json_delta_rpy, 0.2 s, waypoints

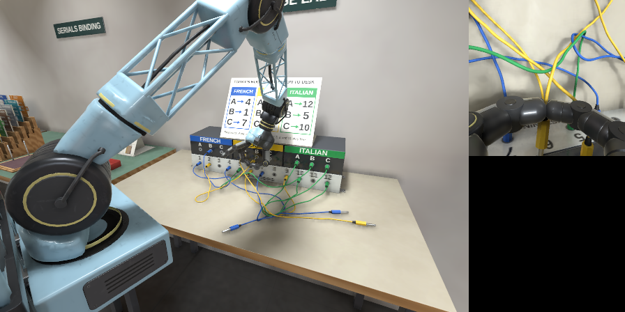R 699 133 101, -25 27 -93, -33 88 35, 0, tips 0 -12 158, 30 111 167, 0 8 159, -30 112 167. Base. Camera 6 -466 501, 66 66 -36, 70 -72 -2

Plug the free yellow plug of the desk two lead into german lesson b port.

{"arm": {"position": {"x": 1.1, "y": 0.6, "z": 0.6}, "thumb": {"thumb_x": 0.0, "thumb_y": 2.7, "thumb_z": -1.4}, "index": {"index_x": 0.0, "index_y": 0.1, "index_z": -0.1}, "middle": {"middle_x": 0.0, "middle_y": -4.0, "middle_z": -2.1}, "ring": {"ring_x": 0.0, "ring_y": 0.2, "ring_z": -0.3}}, "base": {"forward": 0.1, "left": 0.0, "turn_left": 0.0}}
